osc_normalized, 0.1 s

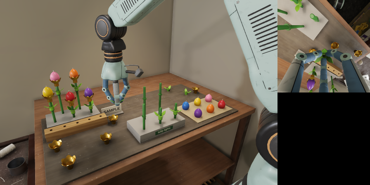R 449 12 165, 0 -1 -100, 23 97 -1, 11, tips 0 -13 146, 13 7 146, -11 6 146. Base. Camera 31 407 452, 57 -71 -41, -79 -62 -2

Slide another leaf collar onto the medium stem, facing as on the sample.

[-0.018, -0.012, 0.017, 0.000, -0.002, -0.110, 1.00, 0.000, 0.000, 0.000, 0.000, 0.000, 0.000, 0.000, 0.000, 0.000, 0.000, 0.000, 0.000]
